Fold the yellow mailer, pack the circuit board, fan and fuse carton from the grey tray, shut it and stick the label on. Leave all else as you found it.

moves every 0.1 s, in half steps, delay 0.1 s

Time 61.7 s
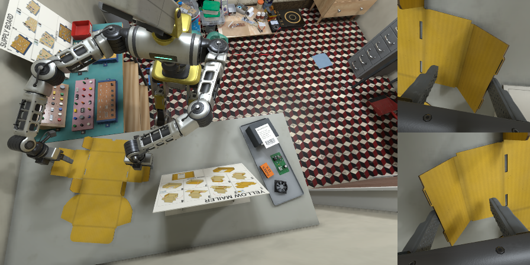C572 R343721284506599486600493494077e356653361 L438721279492598483600507493076e507653318

R551488496 L446488504
R551496496 L449496504
R551506496 L450506503
R549512496 L452512501
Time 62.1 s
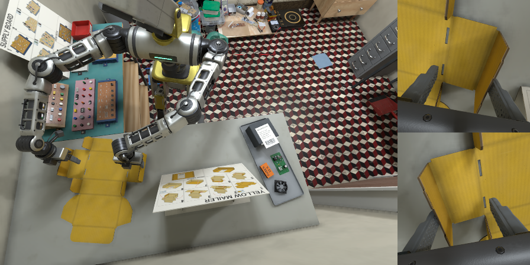C572 R354719284506599486600493495076e355650362 L427719280492598483599507493076e496654322

R534514497 L464512501
R516508500 L484506500
R486496502 L516496500
R457488502e500494503 L544488497e560476468
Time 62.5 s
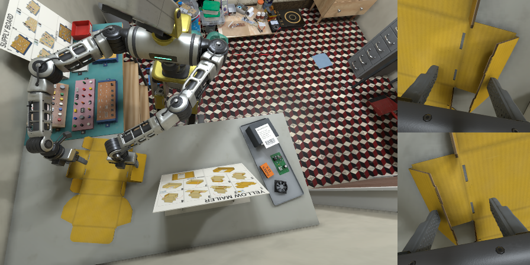C572 R359721283507599486600492495076e355651362 L421721280491598483599508492076e487657327

R434504503 L566504494e579478463
R427528503 L571530495
R449560504 L551558496
R478574502 L523574499
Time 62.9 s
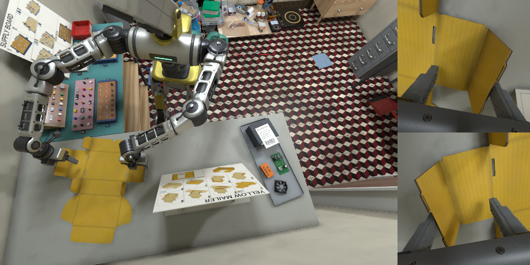C572 R346724284507599486600492495076e356652361 L435724279491598483599508493076e502654320

R510552499 L488552502
R531518497 L467518501
R537504498 L464502504
R527504498 L473506502
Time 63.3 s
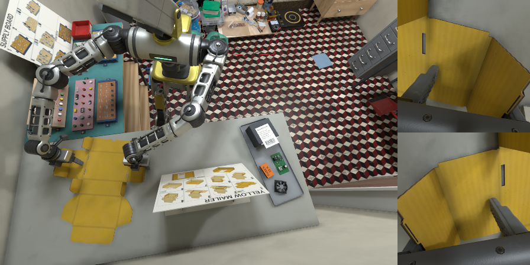C572 R349733284507599485600492495076e357658360 L432732279491598483599508493076e500660321

R520504499 L480504501
R516500500 L484500500
R510494499 L490492501
R509484498 L491484502
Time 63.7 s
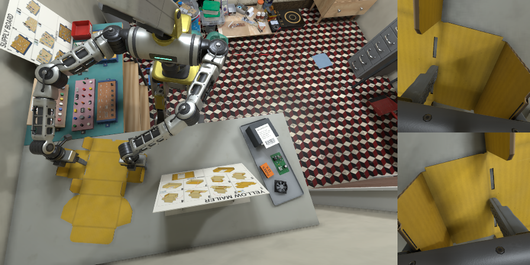C572 R352733284506599486600493494077e356657360 L429733279492598483600507493077e494662323

R510478497 L490478503
R512478498 L488478502
R513478500e500482500 L488476502e497492500
R514476498 L487476503e496480501
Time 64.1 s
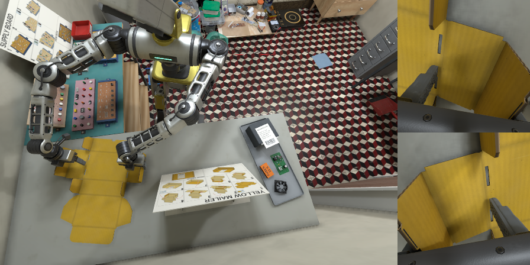C572 R353729284506599486600493494077e356655361 L428729279492598483600507493077e494660323

R516474497 L484474503
R519476497 L481474503
R522476498 L478474502
R520480499 L480480504
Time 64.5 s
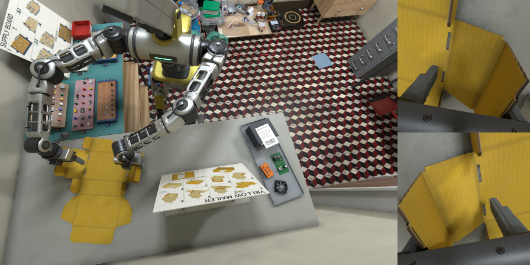C572 R355723284506599486600493494077e356652361 L426723279492598483600507493077e492657324

R503504500 L497502503
R483530501 L517530501
R474552501 L526552499
R476556499 L524556498
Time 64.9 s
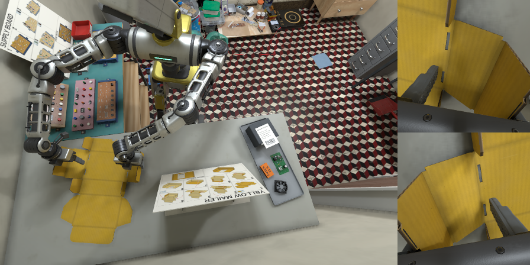C572 R353726284506599486600493495076e355652362 L427726279492598483599507493076e493657323

R486538502 L516538500
R493514501
hold
L500500500
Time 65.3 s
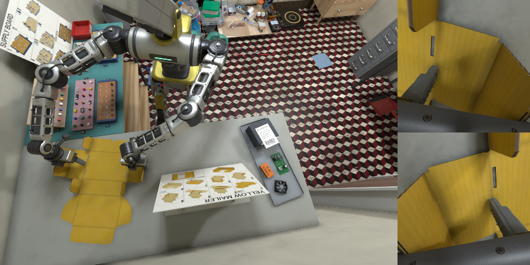C572 R351732284507599486600492495076e356657360 L430732279491598483599508493076e497661322

L499502498
R504500499499500493500 L493502498501502507500
R507498496500498487500 L489500496500502513500
R509490498500498487500 L492488496500502513500
R509478498499498490503 L493476498501502510503
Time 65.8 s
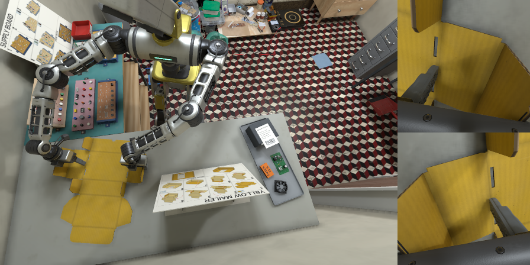C572 R352732284512598485599487495076e357658360 L429732279486598484599513492076e498661321

R510466499498498491500e494486502 L490466501501502510500
R513462500498498491500e495480504 L486462502501502510500e512478495
R518462500499500490500 L480460504501502510500
R526460499499500490505 L474460503501502507505
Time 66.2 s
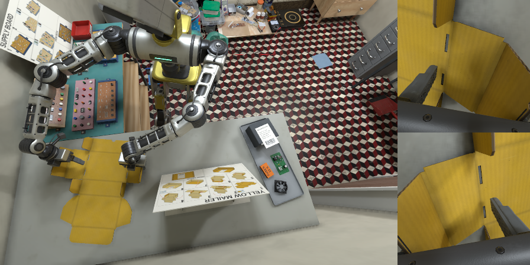C572 R354726283519597485598480497080e356656361 L427726279479596484598520491079e501658320

R533462499499498493500 L467462504501502507500
R541464497500498494500 L459462503
R547468497 L454470504
R547478497 L453478503501500502500
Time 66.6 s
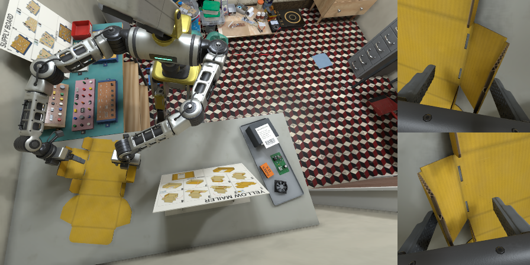C572 R360717283524596485597475497085e355652362 L420717280474595485596525490085e498655321

R541484497 L456484503
R537488498 L461488504
R533492499 L467492501498502501500
R527496498 L474496501
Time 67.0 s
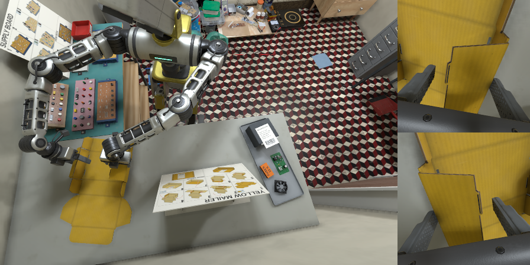C572 R369713283525596485597475497085e355650362 L411713280474595485596525490085e487655327

L486500502e477512514
R502500499e502496499 L500502500
R478504502e498498501 L522504498
R456508503e497504503 L543508495500498500500
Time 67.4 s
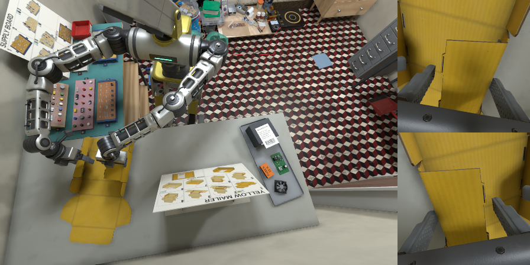C572 R373713282525596485597474497085e355650362 L408713281473595485596525489084e482657330

R446518504500500503500e497510503 L553518495500498497500
R449526504501502507495e500506500 L553526495501498492495
R451532504500502516500e500508497 L550532497500498484500
R456528500501502520500e503506495 L544528497499498480494
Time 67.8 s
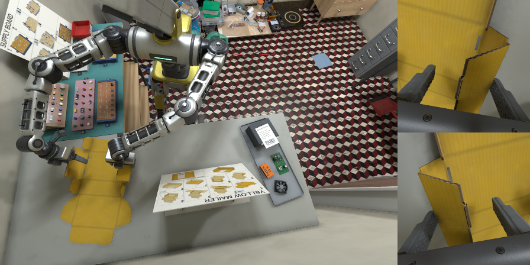C572 R363716283523596485597477497080e355651362 L418716280476596485597523490084e494657323

R472490500500502516500e500488497 L527488498500498484500
R487446500501502510500 L512446498499498490500
R494424502501502507500 L506426500
R494422500500502506496 L506424500499498496500
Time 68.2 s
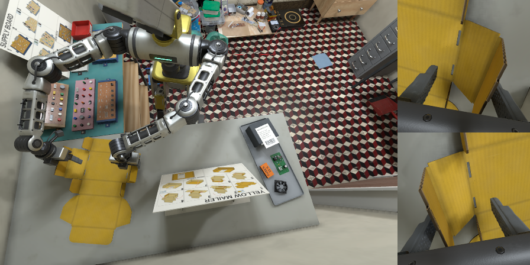C572 R356714283512598485599488496080e355648362 L424714279487598484599512491078e495654323

R496424498501500504500 L506424498500498494500
R497430500501500504500 L504428499500500494497
R498456501 L503456500
hold
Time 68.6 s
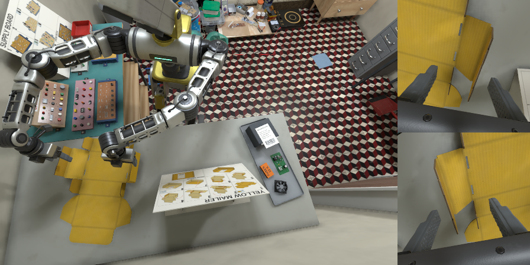C572 R355698283508599485600492495076e356642363 L426698279490598483599508492078e493646324

hold
hold
R500500500 L500500500
hold
hold
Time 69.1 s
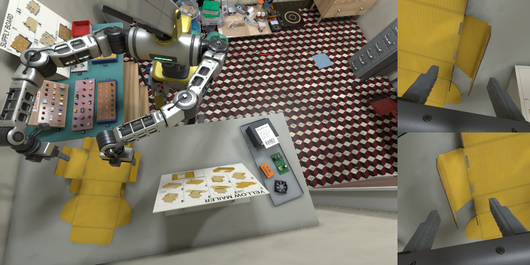C572 R355696283507599485600492495076e356641363 L426696279491598483599508492075e493645324

R504502539503500500487 L499500524495522491494
R509506579503500500473e455492574 L501500548489546483487
R510506599503502500500 L503498560485558479500
R517510592501502502483 L503498560486558477493
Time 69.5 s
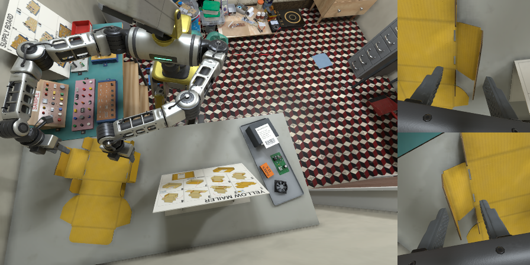C572 R356697294507599487600492494049e351641371 L426696286495598480595499470062e495644323

R532526575493502504500 L503500557488556479500
R543542558484502506500 L502500556488556479493
R534564534480502504500 L501500557488556479500e501478504
R517574514482502500500 L499500558488556479493e498476507
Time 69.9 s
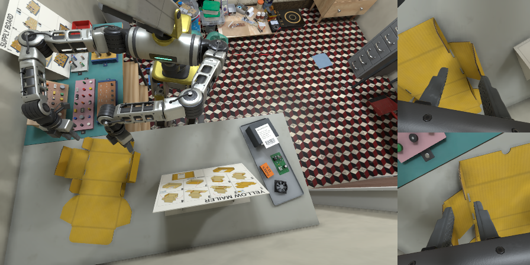C572 R363704309503598479600495493032e343645389 L426696298500596471573480434048e498640323

R505552503489500499500 L499498555488556479500e498478507
L499498555488556479494e498480507
R501500502500500500500 L501498557488556479500
L499498558488556479493
